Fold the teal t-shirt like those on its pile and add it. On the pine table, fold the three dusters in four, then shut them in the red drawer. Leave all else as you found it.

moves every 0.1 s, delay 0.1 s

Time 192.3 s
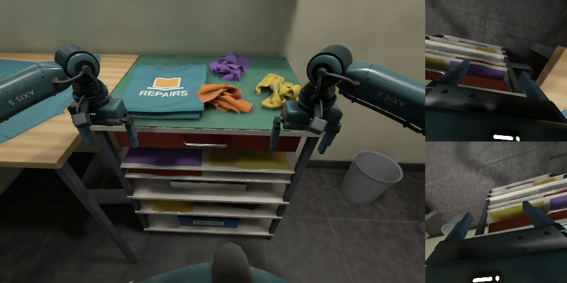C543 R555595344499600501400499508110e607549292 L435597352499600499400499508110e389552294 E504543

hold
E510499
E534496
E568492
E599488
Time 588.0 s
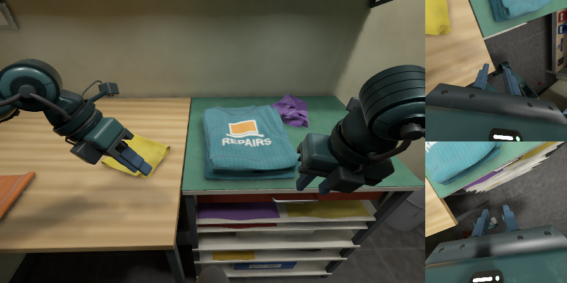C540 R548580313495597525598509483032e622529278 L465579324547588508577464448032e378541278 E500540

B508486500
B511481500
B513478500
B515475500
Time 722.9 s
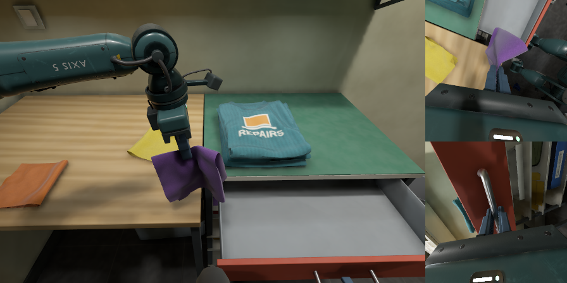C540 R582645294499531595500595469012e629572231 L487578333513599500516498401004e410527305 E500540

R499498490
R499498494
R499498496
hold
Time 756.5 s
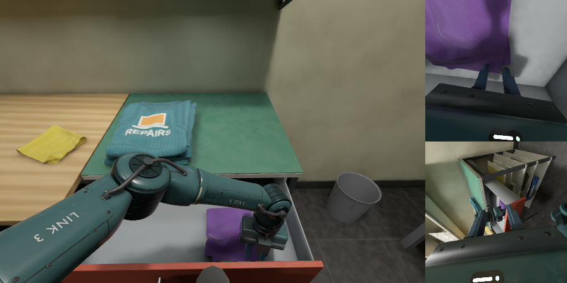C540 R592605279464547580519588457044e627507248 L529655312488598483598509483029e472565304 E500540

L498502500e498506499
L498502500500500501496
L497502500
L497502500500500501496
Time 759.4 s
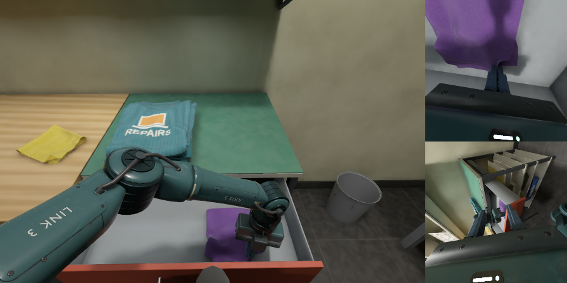C540 R592605279464547580519588457044e627507248 L525652313486598485598511484002e469564306 E500540

L494489503502499491500
L493488503502499491500
L493488504502499490500
L493488504502499490500
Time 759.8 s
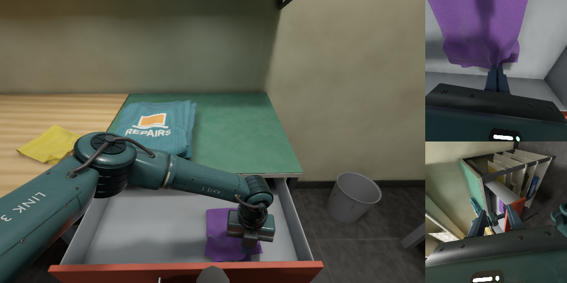C540 R592605279464547580519588457044e627507248 L522647314500599488599498486002e458560310 E500540

L493489504501498491500
L493490504501498491500
L493490504501498491500
L492490504501498491500
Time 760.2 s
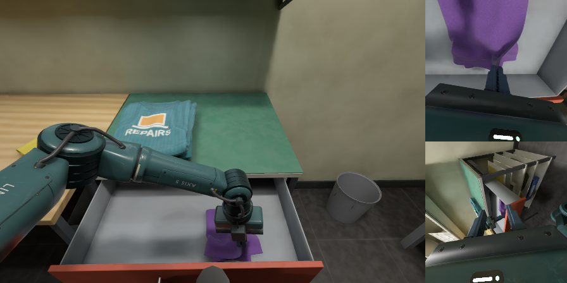C540 R592605279464547580519588457044e627507248 L519642316515598490598484488002e446557312 E500540

L492491505500498491500
L492491505500498491500
L492491504501498491500
L492492505501498491500
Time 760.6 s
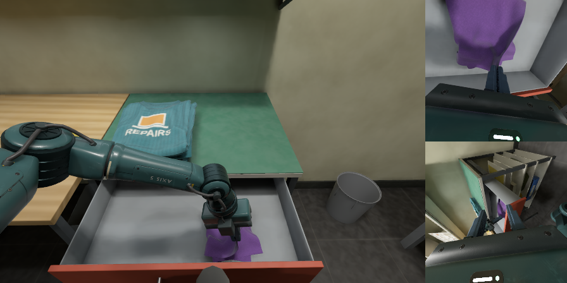C540 R592605279464547580519588457044e627507248 L516638318528596492595471491002e434556312 E500540

L494494504501499493500
L496496502
L499498501500500499500
hold
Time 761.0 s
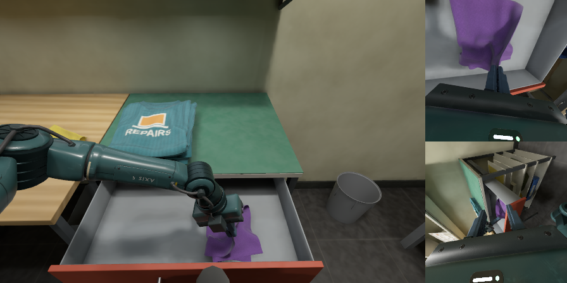C540 R592605279464547580519588457044e627507248 L513636319536593494593463492002e426556310 E500540

hold
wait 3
R500501502
R500503505500499499500
R500506508500499498500e502502495
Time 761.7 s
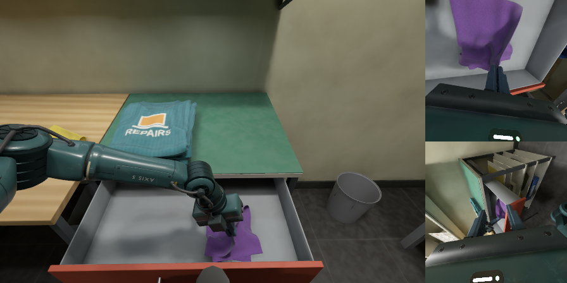C540 R592605279464547580519588457044e627507248 L513636319536593493593463492002e426556310 E500540

R500508512500499497500e503503492
R501509516499498496500e503503491
R501509520499497495500e503503490
R500510522499497495500e504506489
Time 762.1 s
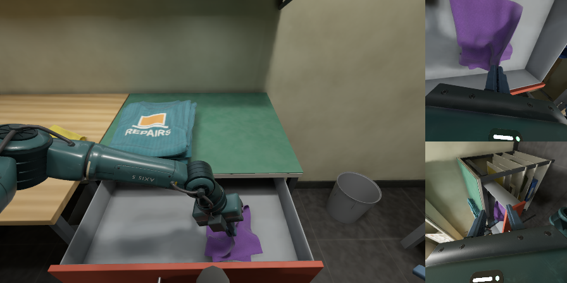C540 R592608285464549579524587457044e628509245 L513636319536593493593463492002e426556310 E500540

R499510524498497495500e504508489
R498511524497496494500e505509487
R496512522496495494500e505513488
R494512521496494495500e506515489
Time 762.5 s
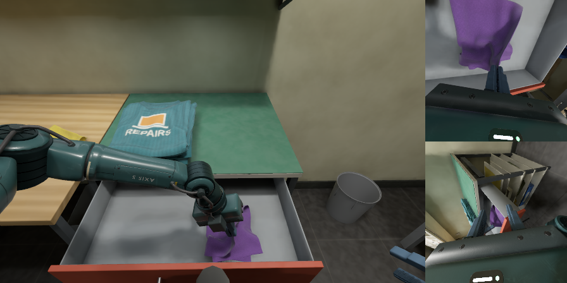C540 R592613295464554576534583456044e630513239 L513636319536593493593463492002e426556310 E500540

R493510522495494495500e506517490
R491507523495493494500e505519492
R490503524495491494500e505519492
R489501523494490495500e505521494
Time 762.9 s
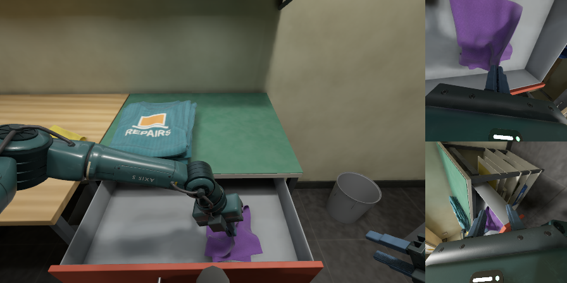C540 R589618305462563568545577455044e633520235 L513636319536593493593463492002e426556310 E500540

R487500519493489495500e504522498
R485501514493488495500e504523500
R484499511493486495500e503524503
R485496509493485494500e502522507
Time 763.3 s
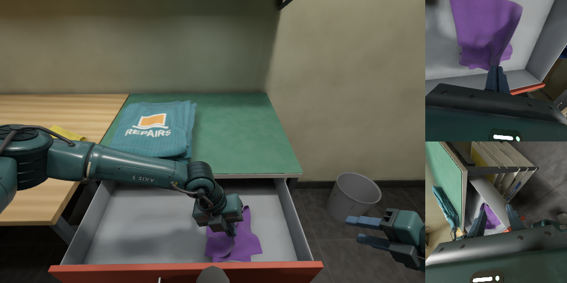C540 R584618313457572555558568456044e635530234 L513636319536593493593463492002e426556310 E500540

R485493508493484494500e501521510
R486490507493484494500
R488487505493484494500 L500500500500500499500
R490484503494484494500
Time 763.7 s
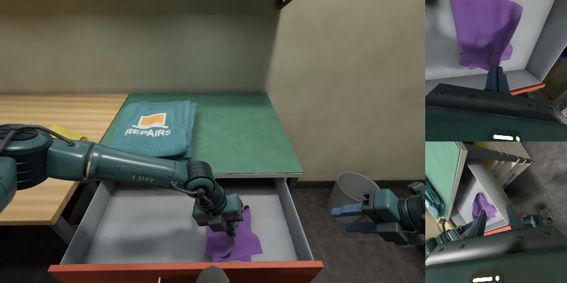C540 R577615317454581536574558465044e636540238 L513636319536593493593463492002e426556310 E500540

R491483502495484494500
R493482501496484494500e498510518
R496482500496485494500e498504517
R497480499496486494500e497505517
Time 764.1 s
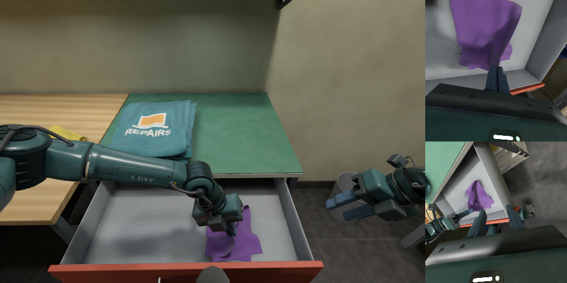C540 R574608318455587518585548480044e635546245 L513636319537593493592463492002e425556310 E500540

R498482498496488494500
R499483499497489495500
R500484499498490496500
R501487498498492496500
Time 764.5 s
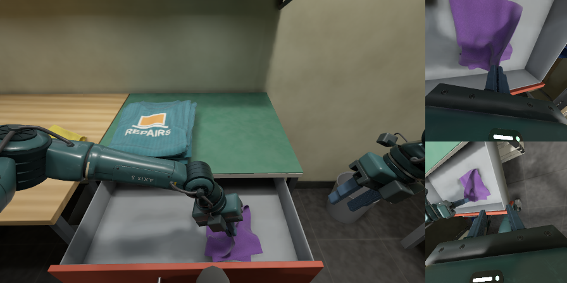C540 R573599318461592505592540495044e634548252 L513636319537593493592463492002e425556310 E500540

R501489498498494496500
R501492499499495497500
R500495500
R500498500500499500500
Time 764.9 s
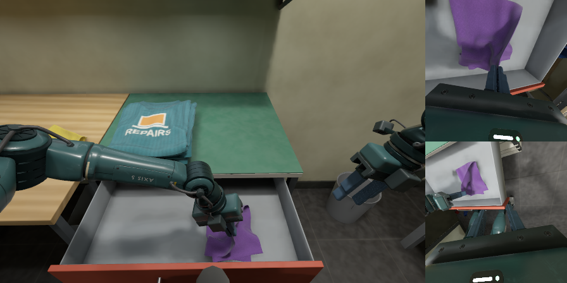C540 R573594317466594499594534504044e633549255 L513636319537593493592463492002e425556310 E500540

hold
hold
R496503500499500499500 L498500500
R490506499499499498497 L497500501500500499500
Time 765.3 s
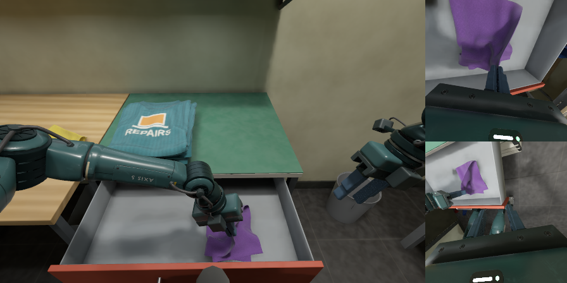C540 R573594317466594499594534505044e632549256 L513636319537593493592463492002e425556310 E500540

R482510500500499497500 L494500503500500497500
R475514500500499496500 L492500504500500495500
R472517500499499495500 L491499504499500494500
R473519500499499495500 L491499504499500495500
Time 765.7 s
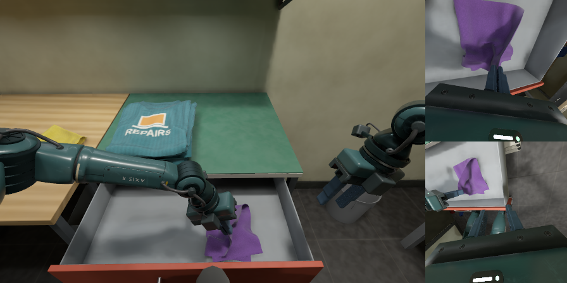C540 R564599317471596497595529506041e630553262 L510636320542591493590458492002e421557309 E500540

R475519500500499495500 L493500504500500495500
R477520499500498495496 L494500503500500495500
R479521499499498496500 L494499502499500495500
R480522500499499496500 L495499502499500495500
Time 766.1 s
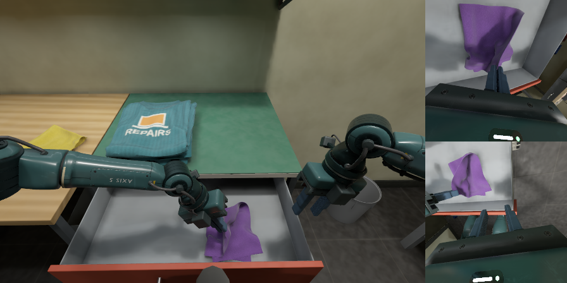C540 R553608317478597495597522508037e624560272 L507635322549587493587451493002e415558306 E500540

R481522500500499495500e485510517 L496500502500500495500
R483523500500499495500 L497500502500500496500
R484523500500499496500 L497500502
R485525499500499496500 L497500501500500499500
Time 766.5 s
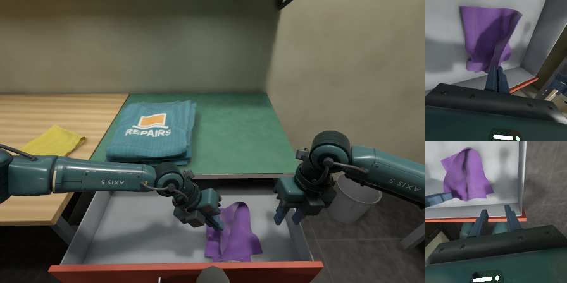C540 R545619317485599494598516509037e617565280 L506635323554584492584446493002e411561304 E500540

R486527500501499496500 L497500501500500499500
R487527500501499496500 L498500501
R488528500500499496500 L498500502500500499500
R488529500500499496500 L498500501
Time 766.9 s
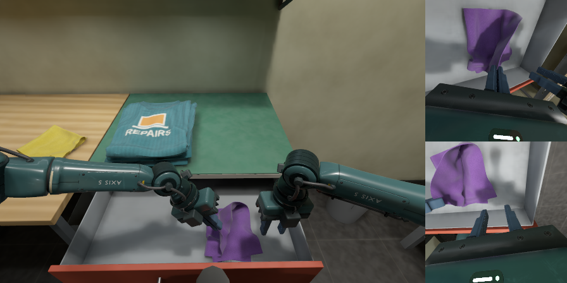C540 R539630317491599494599509510037e610572284 L505635323555583492583445493002e410561303 E500540

R489531500500499496500 L499500501500500499500
R492530500500499496500 L499500501500500498500
R495522500501499497500
R497514500
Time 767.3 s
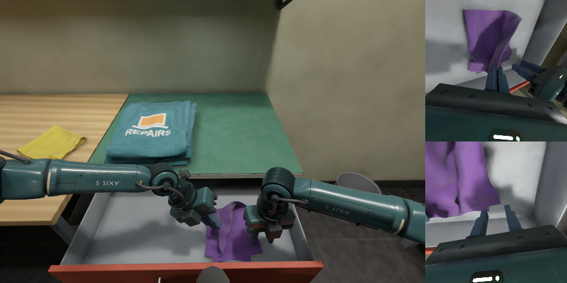C540 R535644317497600493599503512037e602578287 L504636323557582492582443493002e409562302 E500540

R498506499
hold
R500500500
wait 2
R501502500
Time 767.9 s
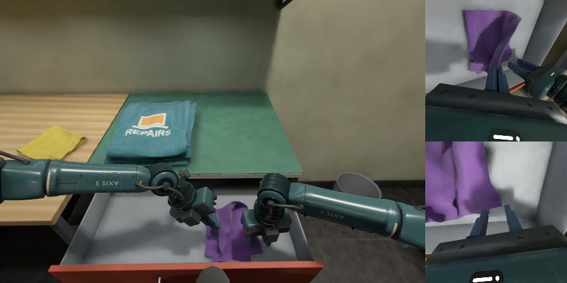C540 R534646317498600494599503512037e601580287 L504636324557582492582443493002e409562302 E500540

R501505500500499500500
R501510500
R500513501501498501500
R500513500
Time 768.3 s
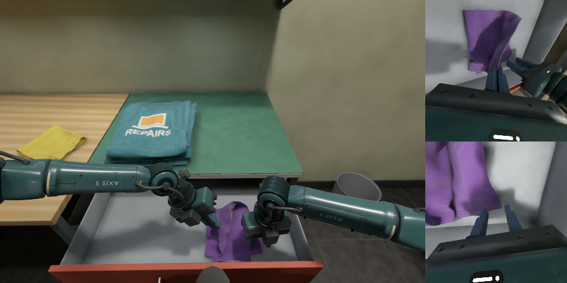C540 R535650317498600494599503513037e600581287 L504636324557582492582443493002e409562302 E500540

R501511500501499501500
R501509500501499501500
R500508500
R500507500
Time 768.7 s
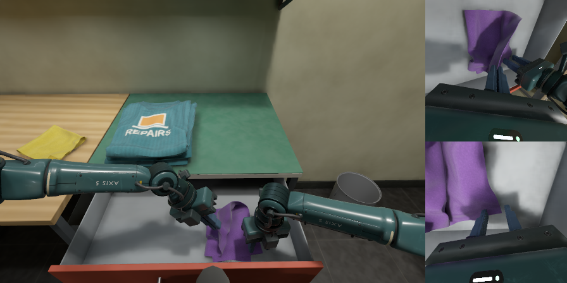C540 R535654317496600496599504515037e600582285 L504636324557582492582443493002e409562302 E500540

R500506500
R500504500
hold
R500503499
hold
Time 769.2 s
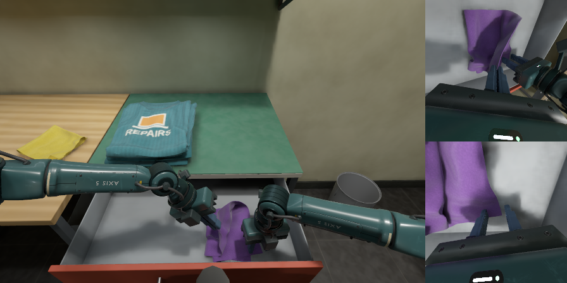C540 R535656317496600496599505515037e600583285 L504636324557582492582443493002e409562302 E500540

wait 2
R500503499500500500497
R500503499500500500494
hold
R500503499499500500495
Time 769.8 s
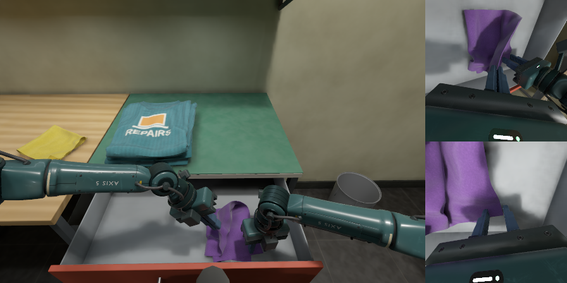C540 R534656317495600496599505516031e600583285 L504636324557582492582443493002e409562302 E500540

hold
R500503499499500500495
hold
R500503499500500500496
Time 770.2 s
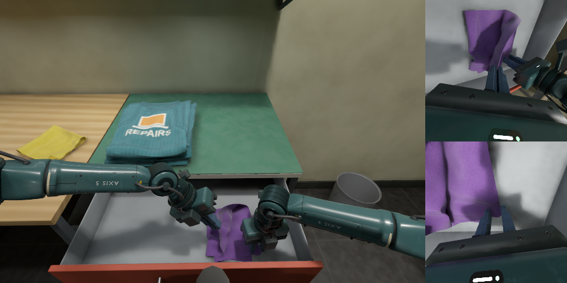C540 R534656317494600496599507516022e600583285 L504636324557582492582443493002e409562302 E500540

R499503499
R499503499499500500495
R499503499
R500503499500500500496
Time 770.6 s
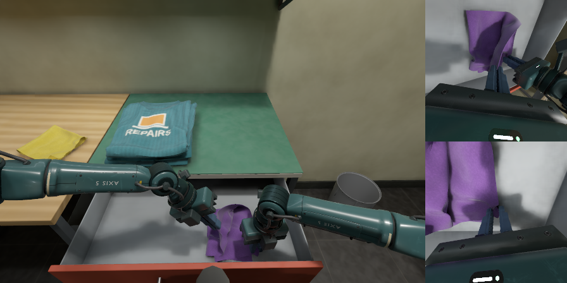C540 R533656317493600495598507516014e600583285 L504636324557582492582443493002e409562302 E500540

R499503499500500501500
R500503499499500501497
R499503499
R500503499499500500495
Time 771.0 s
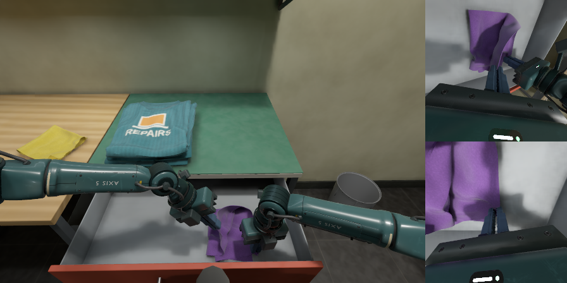C540 R533656317491600495598509516006e600583285 L504636324557582492582443493002e409562302 E500540

R499503499
R500503500500501501500
R500503500
R500503499
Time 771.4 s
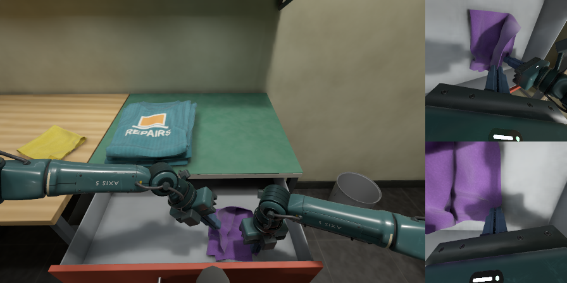C540 R532656317490599495598510515002e600584285 L504635324557582492582443493002e409562302 E500540

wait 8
R500502500
R500500500
R500498499
R500495500
R500493501500499500500
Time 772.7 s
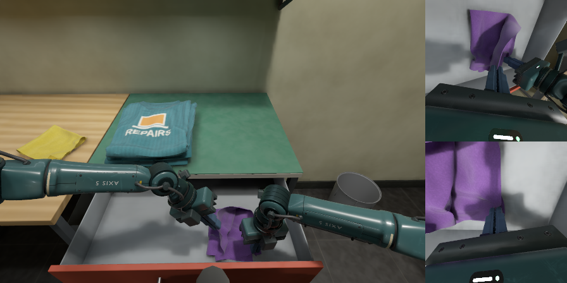C540 R532655317490599495598510515002e600583284 L504636324557582492582443493002e409562302 E500540

R500492500500498501500
R500492500500498502500
R501491500501497503500
R501490501501497503500
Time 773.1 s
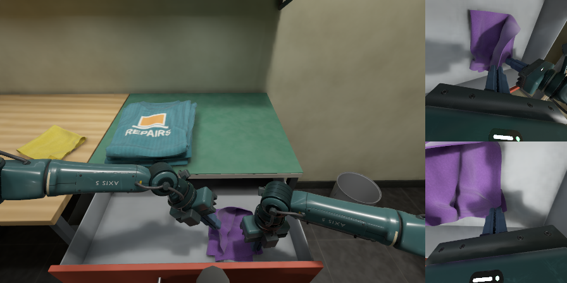C540 R532652317489599495598512517002e602582284 L504635324557582492582443493002e409562302 E500540

R501488501500497503500
R502488501500497503500
R502491501501498502500
R501495500500498502500
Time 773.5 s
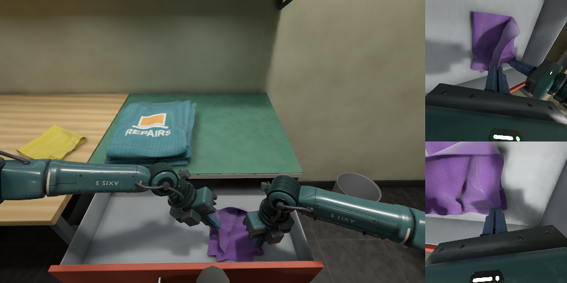C540 R533647317485599495596516522002e605580284 L504635324557582492582443493002e409562302 E500540

R500498500
R500499500500500500500
R500500500
hold
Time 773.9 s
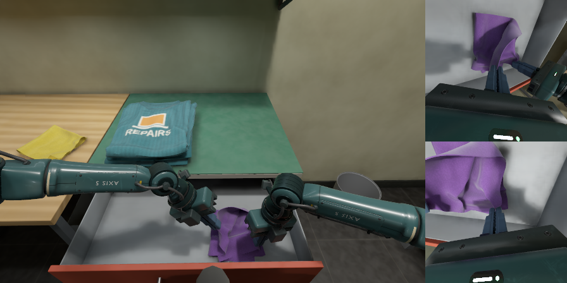C540 R533645317483598495596517524002e606579283 L504636324557582492582443493002e409562302 E500540

hold
R500496500501499501500 L499497500501501500500
R501490500501497501500 L498492499502503501500
R501481501502494502500 L495486499505506501500
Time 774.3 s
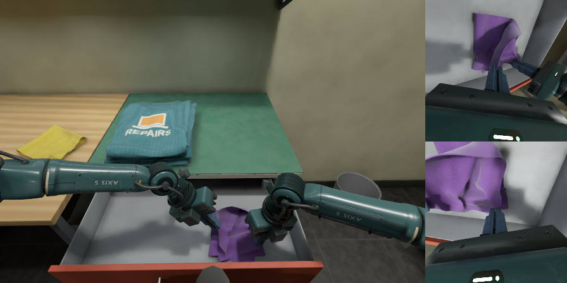C540 R533644317483598496595518525002e606579283 L503635323556582492582443491002e408561302 E500540

R501474501503492503500 L493481499507508501500
R502471501503491503500 L492478499508509502500
R502471501503491503500 L492477499508509502500e492480500
R502470501503491504500e510484500 L491477499508509502500
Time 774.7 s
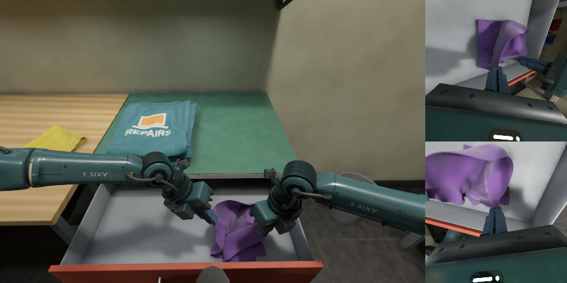C540 R534633318479598498591520537002e609574283 L501626323553584494581447475002e405556302 E500540

R501470500503490504500 L491477499508509501500
R501471501503490503500 L491477499508509501500
R502472501503491503500 L490476500508509502500
R502471501503490504500 L490475500507510503500
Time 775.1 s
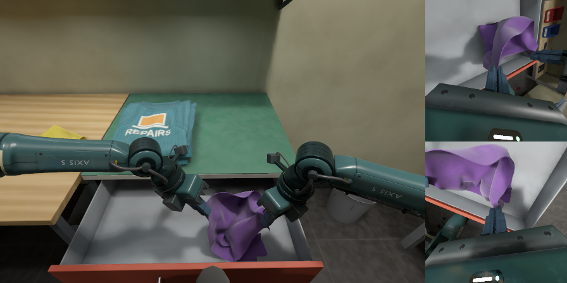C540 R534619318474597500583522551002e613568283 L496615323551586498577453458002e401548301 E500540

R502472501504489504500 L490476498506511503500
R501471501504489503500 L489475498506512503500
R501472501504489503500 L489474499506513503500
R502472501504488503500 L488474499506513503500
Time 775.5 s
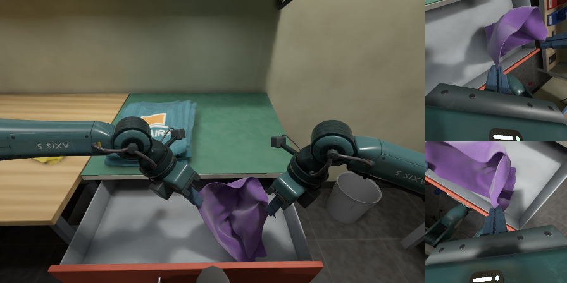C540 R535606318469595502572522565002e616563282 L492604322547588498570461440002e397542299 E500540

R502472500504488503500 L488474499506513503500
R502472501504489503500 L488473498506512504500
R502473501504489503500 L488473498506512504500
R502472501504488503500 L488474499506513503500
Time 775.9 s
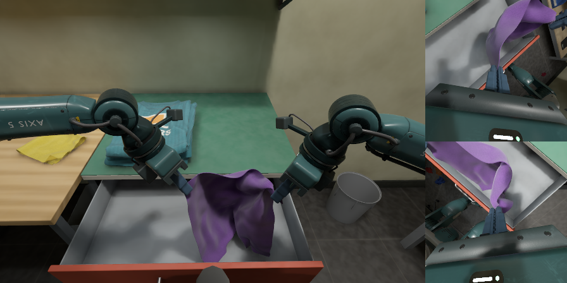C540 R536594319465594502559520579002e618558281 L486592322542591498559471425002e394535296 E500540

R502472500504488503500 L487473500506513503500e495484493
R502472500504489503500 L487473499506512503500
R502472500504489503500 L488473499505512504500
R501473500504489503500 L488473499505512503500
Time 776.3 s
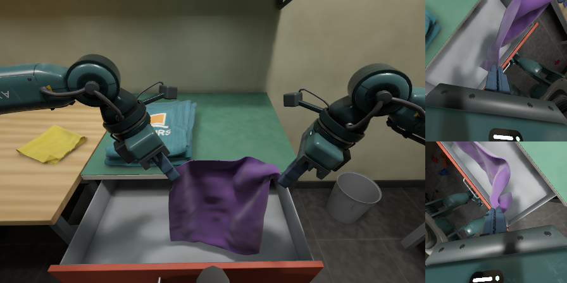C540 R537581319461592502543517589002e619554281 L480579321537593499544481412002e391529293 E500540

R501473501504490502500e500488503 L489474499504511503500
R501473500504491502500 L489474499503511503500
R501473500504491502500 L488473499503511503500
R501473500504491501500 L488474499504510502500
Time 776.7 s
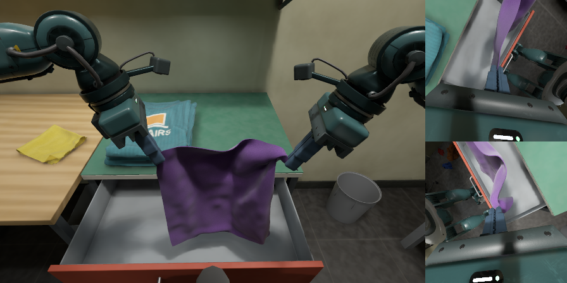C540 R538569319457590501528512595002e619549282 L475567321533594498528488405002e390525290 E500540

R501472500504491502500 L488473500504511502500
R501473500504491502500 L488473500503511503500
R501473500504491502500 L489474499503510503500
R500472500505491502500 L489474499504511503500
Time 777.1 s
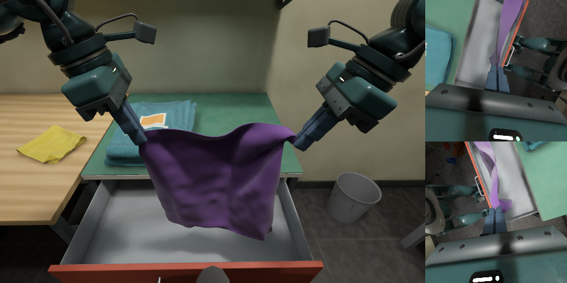C540 R538556319455589501514506599002e618545285 L470555321529596498513495401002e389521288 E500540

R500475500504491501500 L489475499504510503500e501488496
R501481500503494501500 L492481499502507502500e501490497
R500489500502496501500 L495489500501505501500
R500495500 L498495501
